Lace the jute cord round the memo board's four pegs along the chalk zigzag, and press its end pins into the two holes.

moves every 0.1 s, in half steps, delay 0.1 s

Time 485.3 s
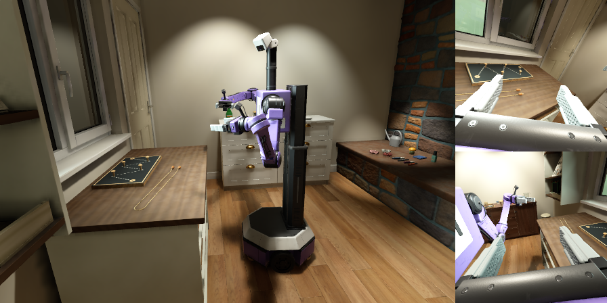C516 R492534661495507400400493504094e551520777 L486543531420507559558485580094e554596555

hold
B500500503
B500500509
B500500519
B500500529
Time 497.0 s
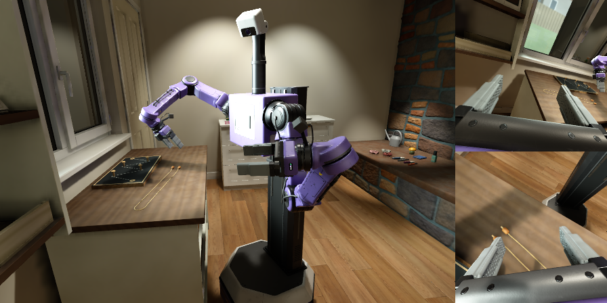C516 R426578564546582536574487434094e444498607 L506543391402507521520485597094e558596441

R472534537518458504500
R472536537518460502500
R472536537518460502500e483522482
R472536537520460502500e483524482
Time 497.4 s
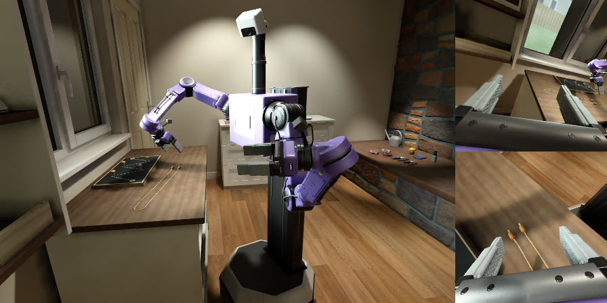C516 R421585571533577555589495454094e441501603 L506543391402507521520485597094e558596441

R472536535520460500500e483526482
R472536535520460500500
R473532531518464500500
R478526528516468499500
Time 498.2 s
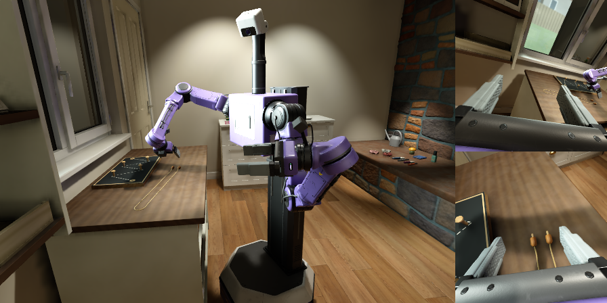C516 R413594580509564576599500489094e437507598 L506543391402507521520485597094e558596441

hold
hold
R501512506500500500460
R501526513500500500460
R503548523500500500460e493534513
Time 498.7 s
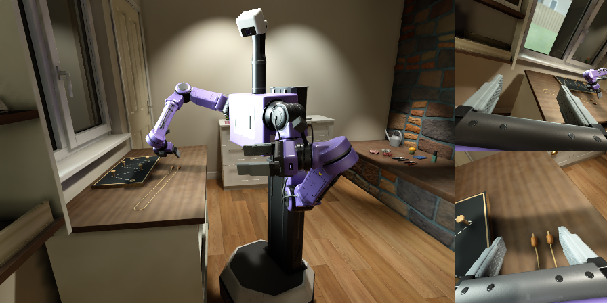C516 R413595580509564576599500489061e436508598 L506543391402507521520485597094e558596441

R502562527500500500478e493542515
R503566523e492546510
R501560516
R501548506
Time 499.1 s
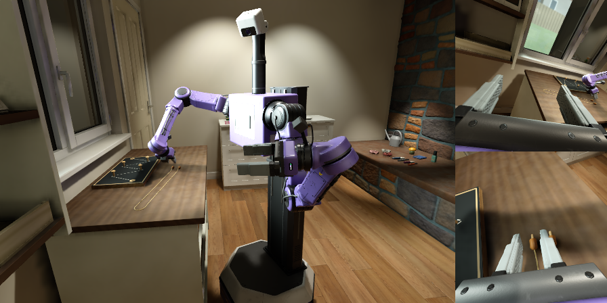C516 R414606584509564576599500488032e435516600 L506543392402507521520485597094e558596441

R500536502
R500524500
R500516500
hold
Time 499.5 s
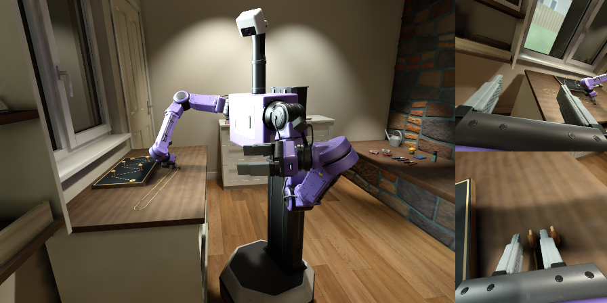C516 R413612585509564576599500489032e434519598 L506543391402507521520485597094e558596441

hold
hold
R500500500500500500468
hold
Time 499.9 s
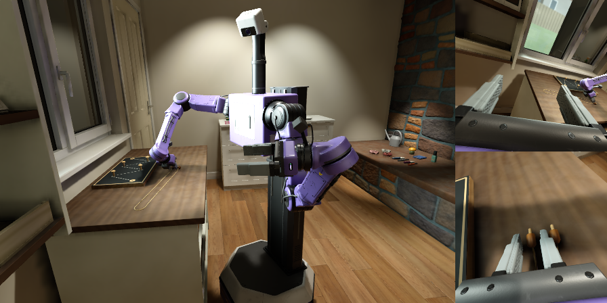C516 R414613585509564576599500489032e434519598 L506543391402507521520485597094e558596441

hold
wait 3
R500492500
R500484500500498500500
R491472502498490500500
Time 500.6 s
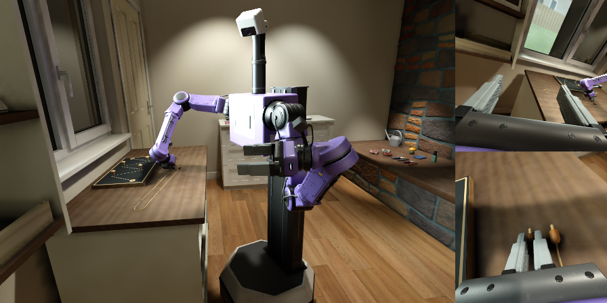C516 R413612585509564576599500489015e434518598 L506543391402507521520485597094e558596441

R481466502498480500500e509484524
R469468501496470501500e511488533
R465478503496466501500e511498535
R465486503496466501500
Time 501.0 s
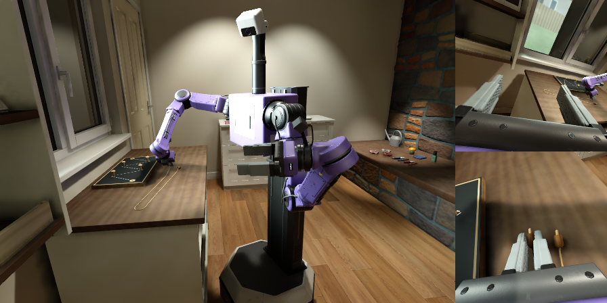C516 R410607585499566575600500502015e436516604 L506543391402507521520485597094e558596441

R469492501496470499500
R477496501498478500500
R485498501498486500500
R494500501500492500500
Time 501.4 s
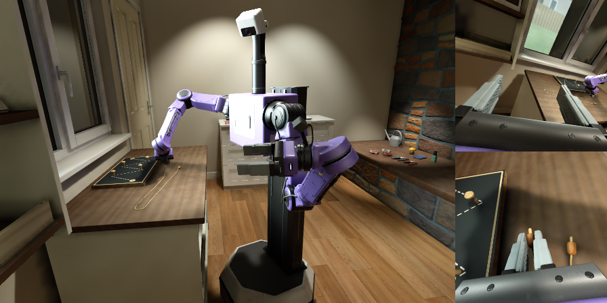C516 R405605586486567573598500519015e437517607 L506543391402507521520485597094e558596441

hold
hold
R492500500498496500500
R484500501498488500500
